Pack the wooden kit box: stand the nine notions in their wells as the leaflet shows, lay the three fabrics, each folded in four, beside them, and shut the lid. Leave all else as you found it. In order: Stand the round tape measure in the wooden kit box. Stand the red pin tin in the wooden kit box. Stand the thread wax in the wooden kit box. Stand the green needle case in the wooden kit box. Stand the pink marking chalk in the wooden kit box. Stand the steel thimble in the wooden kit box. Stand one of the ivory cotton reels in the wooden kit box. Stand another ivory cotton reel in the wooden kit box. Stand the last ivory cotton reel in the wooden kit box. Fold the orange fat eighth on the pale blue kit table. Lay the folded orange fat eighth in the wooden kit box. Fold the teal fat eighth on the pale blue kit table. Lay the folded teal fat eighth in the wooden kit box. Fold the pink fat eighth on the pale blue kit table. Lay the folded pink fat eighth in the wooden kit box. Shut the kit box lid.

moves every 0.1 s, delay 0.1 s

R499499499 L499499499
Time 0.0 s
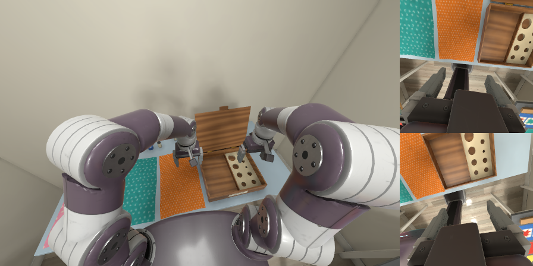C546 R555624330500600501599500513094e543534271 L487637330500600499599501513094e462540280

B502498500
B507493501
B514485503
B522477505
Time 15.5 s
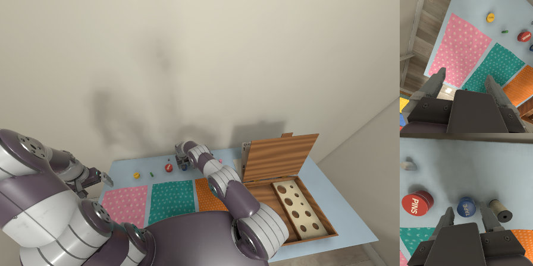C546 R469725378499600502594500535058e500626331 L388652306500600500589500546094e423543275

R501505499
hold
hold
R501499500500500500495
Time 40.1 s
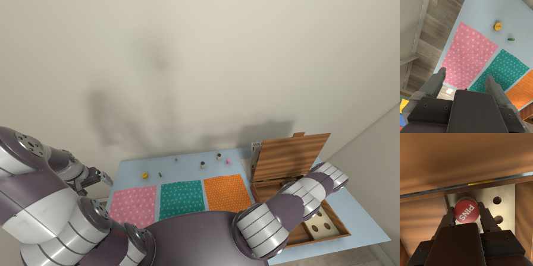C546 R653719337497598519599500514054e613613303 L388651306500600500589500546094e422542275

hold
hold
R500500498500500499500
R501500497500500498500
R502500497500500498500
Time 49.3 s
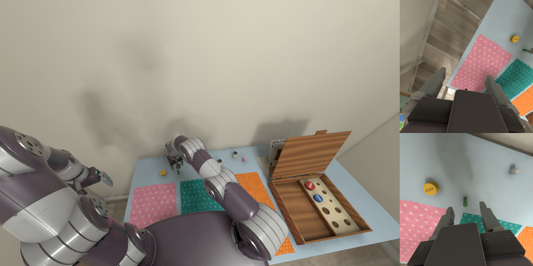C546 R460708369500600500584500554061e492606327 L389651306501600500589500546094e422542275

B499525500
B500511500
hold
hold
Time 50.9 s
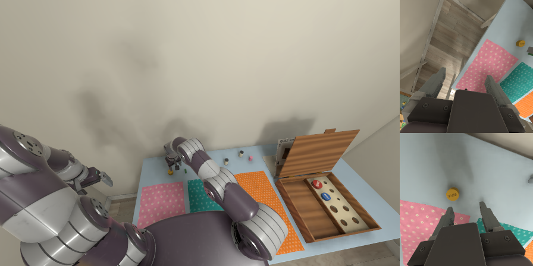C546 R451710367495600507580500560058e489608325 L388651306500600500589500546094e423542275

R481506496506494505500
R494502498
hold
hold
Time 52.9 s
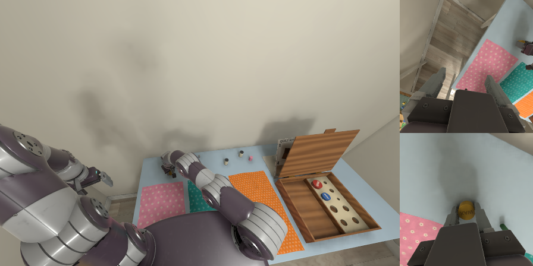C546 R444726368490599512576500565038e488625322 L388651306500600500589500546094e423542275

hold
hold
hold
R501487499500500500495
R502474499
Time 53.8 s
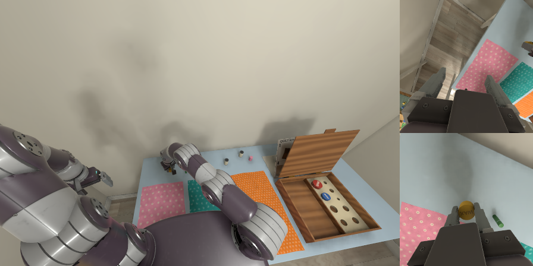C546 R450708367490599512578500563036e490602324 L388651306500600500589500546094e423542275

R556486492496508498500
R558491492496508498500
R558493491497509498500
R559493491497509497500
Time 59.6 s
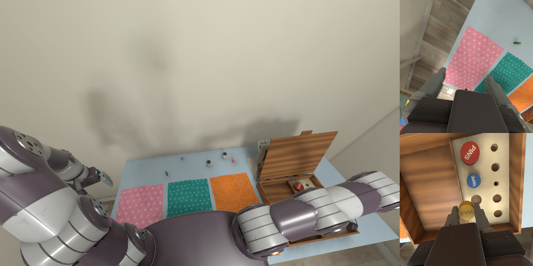C546 R660700303498599516599500514036e614591283 L386651306500600500589500546094e418542275

B500485500
hold
hold
hold
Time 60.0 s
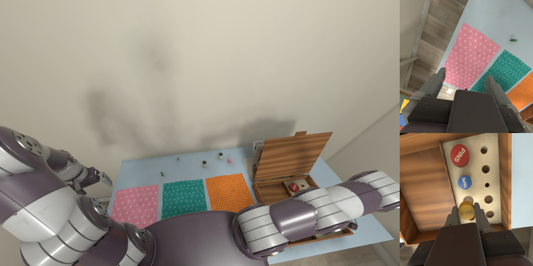C546 R661699303498599516599500514036e617591283 L387651306500600500589500546094e421542276

hold
hold
R503510497
R504518495
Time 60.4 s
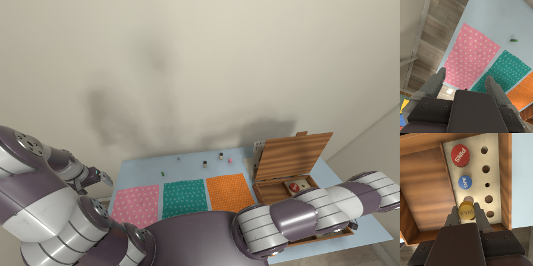C546 R661701303498599516599500514036e617593283 L387651306500600500589500546094e422542276

R504525495500500500500
R502528496
R501529497
R500527499
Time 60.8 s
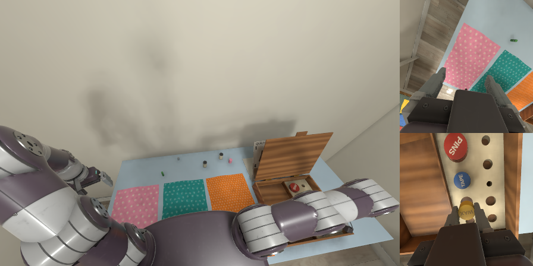C546 R663714302497599515599501514036e620604282 L388651306500600500589500546094e422542276

R499521499
R499514499
R499506499
hold
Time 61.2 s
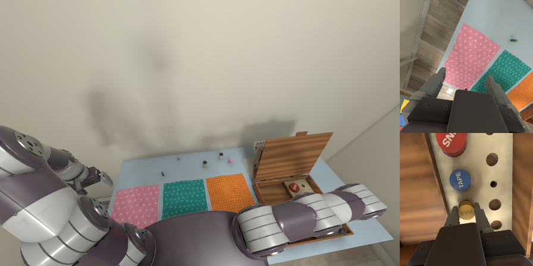C546 R663719301498599515599500514036e620611282 L387651306500600500589500546094e422542276

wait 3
R499499500
R498500500
R498502499
R499503499
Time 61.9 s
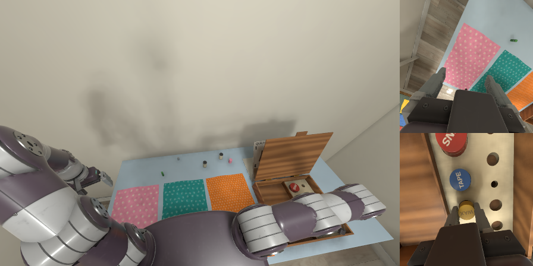C546 R663720301498599515599500514036e620611282 L388651306500600500589500546094e422542276

R499504500
R499506500
R499507500
R499506499
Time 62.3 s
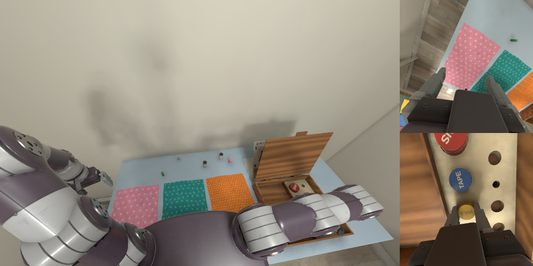C546 R663722301498599515599500514036e620614282 L388651306500600500589500546094e422542276

hold
hold
hold
R499500500500500500511
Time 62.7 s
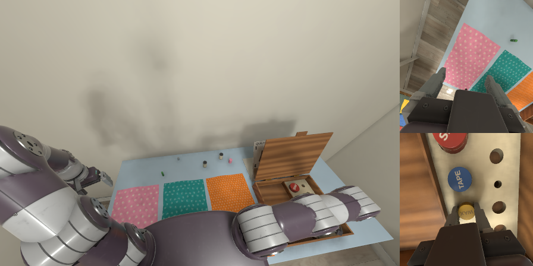C546 R663723301498599515599500514036e620615282 L388651306500600500589500546094e422542276

hold
hold
hold
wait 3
Re495506499 Le501500500
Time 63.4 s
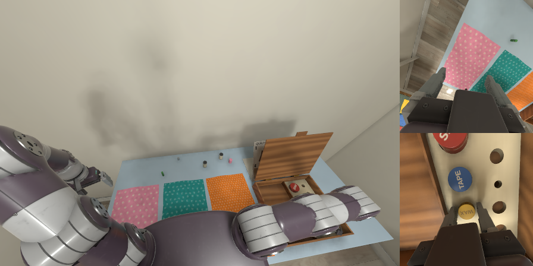C546 R663723301498599515599500514047e620615283 L388651306500600500589500546094e422542276

Re493509498
Re492509498
Re491510498 Le499499501
Re491511498
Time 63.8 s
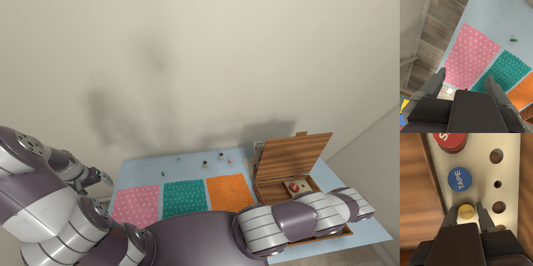C546 R663724301498599515599500514047e617619282 L388652306500600500589500546094e421542276

R499497500e490509498 Le500501500
R499488500e493497499 Le500501500
R500476500
R499463499
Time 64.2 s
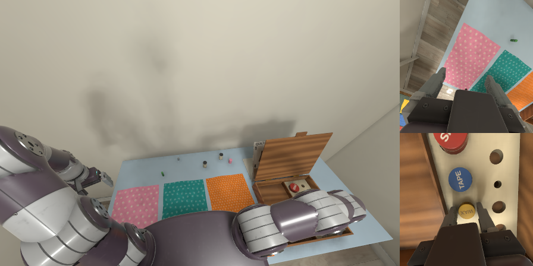C546 R663720301498599515599500514047e613617281 L387652306500600500589500546094e421542276

R496456500 L498500499
R486455502499500501500
R472462505498500501500
R458475507498500500500
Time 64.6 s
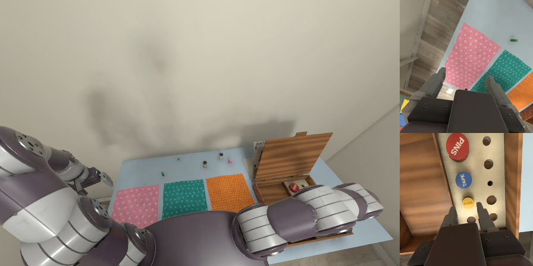C546 R657703302498599514599500514047e610599282 L387652306500600500589500546094e421542276

R447488509497500500500
R442496510497500501500
R442497510497499501500
R442498509497499501500
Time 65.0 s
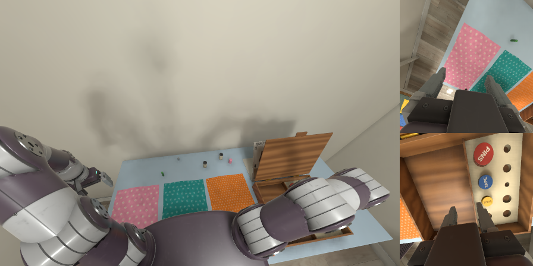C546 R638700306499599511599500513047e600586286 L387652306500600500589500546094e422542276

R442498509497500500500
R442498510497500500500
R443498509497500501500
R442499509497500501500
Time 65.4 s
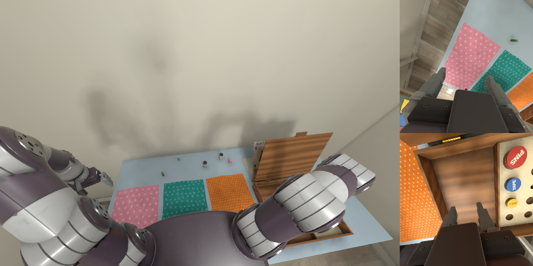C546 R612700311500600506599500513047e589579293 L388652306500600500589500546094e422542276

R443499509497500500500
R443498510497499500500
R443498510497499501500e469493521
R444499511497499501500
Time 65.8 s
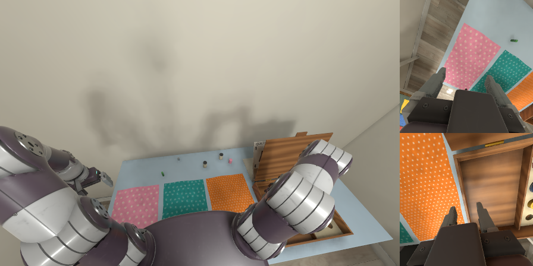C546 R591700314500600502599499514047e577575302 L388652306500600500589500546094e422542276

R445499511498498500500e462497519
R444499511499495500500e456499510 Le501502500
R445499511500493500500e454500506
R444499511500492501500e455500507
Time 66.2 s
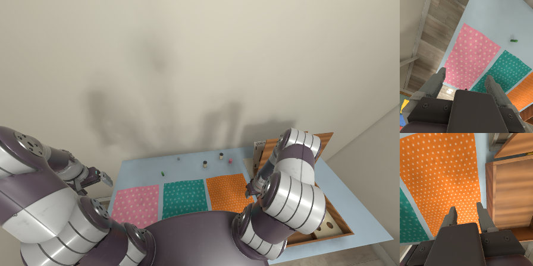C546 R565699320501600500598499520047e560574308 L388651306500600500589500546094e422542275

R444500512500491501500e455502504 Le499499501
R445500513500491501500e456503501
R445500514500492501500e457502502
R444501513500492501500e458503503
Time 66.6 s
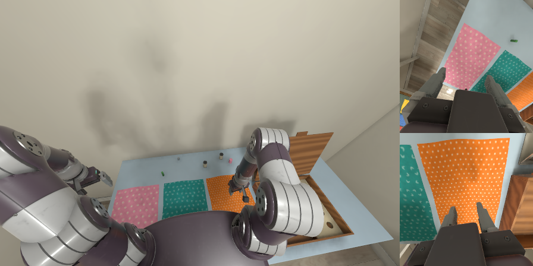C546 R542700325501600499595500531047e542575311 L388651306500600500589500546094e422542275

R445500514501492501500e461503500
R444500514501492501500e462505498 Le501500499
R444500513500492501500e464504501
R444500513500491502500
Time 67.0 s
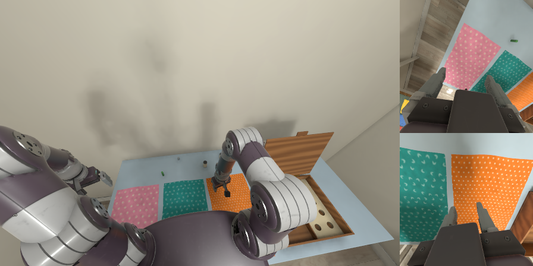C546 R519700331502600500591499542047e526576311 L388651306500600500589500546094e423542275

R444500514500491502500
R444501514500492502500
R444501514500492501500
R444502515500491501500
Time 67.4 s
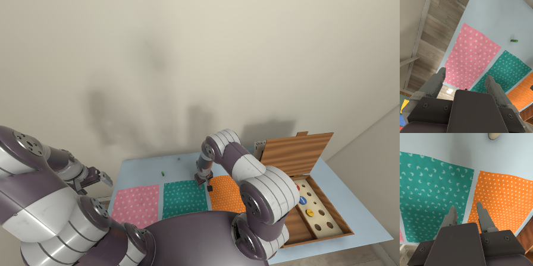C546 R499700336501600500586499551047e512581312 L388651306500600500589500546094e423542275

R444502516501491502500
R447503516501492503500
R449503517502493503497
R451504519504494504500
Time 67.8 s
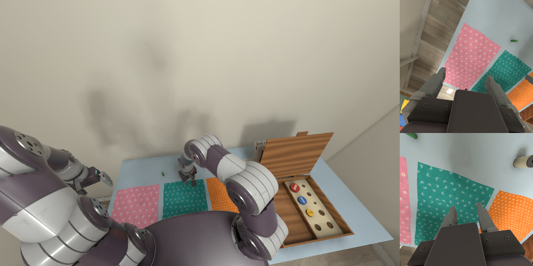C546 R474702343500600501579500562044e501588313 L388651306500600500589500546094e423542275

R454505519505495506500
R455506520506495506500
R456506521506495506496
R456506522506495506500
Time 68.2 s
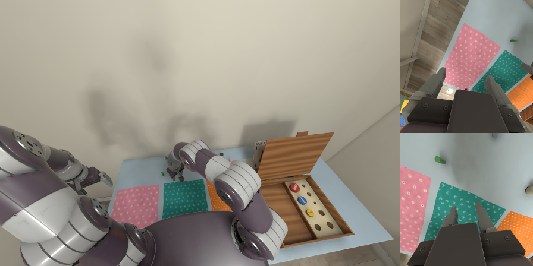C546 R457704350494600506575500567040e494597314 L388651306500600500589500546094e423542275

R456506522506494507500
R459506521506495506500
R466505517505496505500
R480503510
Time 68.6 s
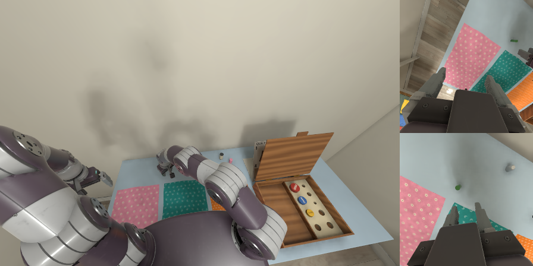C546 R439707360486598513569500572040e488609315 L388651306500600500589500546094e423542275

R494500503502499502497
R500499500501499502497
hold
hold
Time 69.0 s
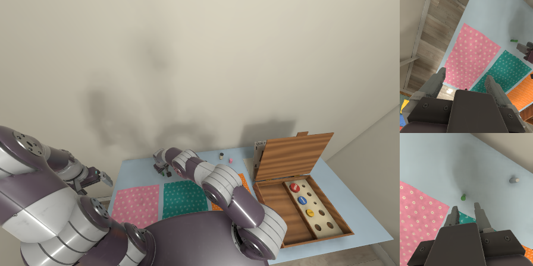C546 R437707361484598514568501573037e488610315 L388651306500600500589500546094e423542275

hold
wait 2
R502499499
R503499499
hold
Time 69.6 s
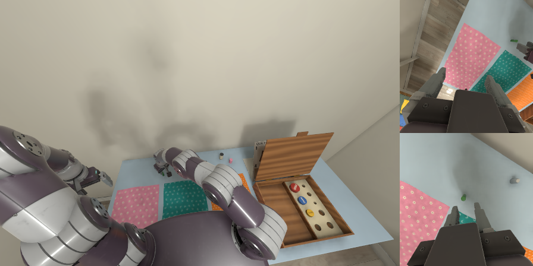C546 R437707361483598514568501573037e488610315 L388651306500600500589500546094e423542275

hold
R499499499
R493500503501500501500
R487501506502499501500
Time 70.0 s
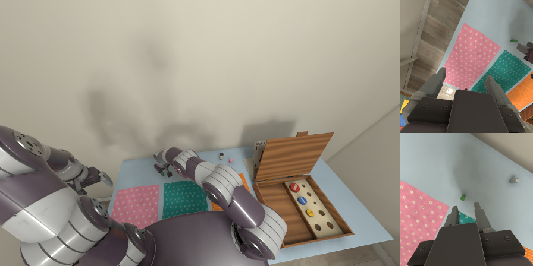C546 R436707361483597515568501573037e488611315 L388651306500600500589500546094e423542275

R490501505502499501500
R496500502501499501500
hold
R502498499
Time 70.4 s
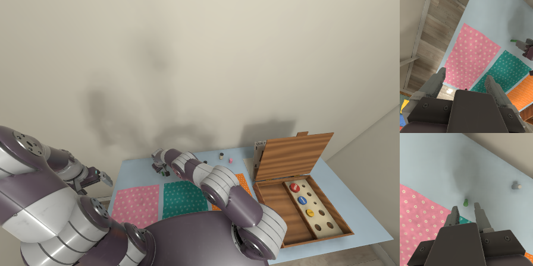C546 R433708363482597516567500574037e487614315 L388651306500600500589500546094e423542275

hold
hold
R499505500
R498512500
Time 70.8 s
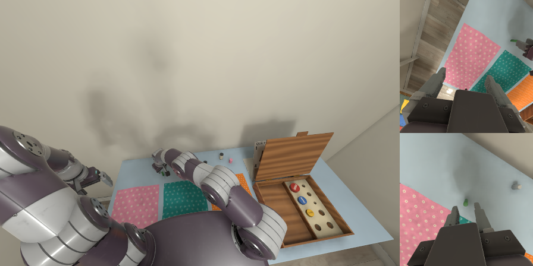C546 R433709363482597516567500574037e487615315 L388651306500600500589500546094e423542275

R497520500
R497523500501500500495
R499522500
R500519500501500501495
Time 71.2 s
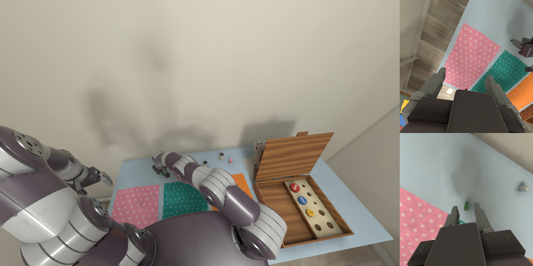C546 R431717363483597516567500574032e486625315 L388651306500600500589500546094e423542275

R500514499
R501509499
R501503499
hold
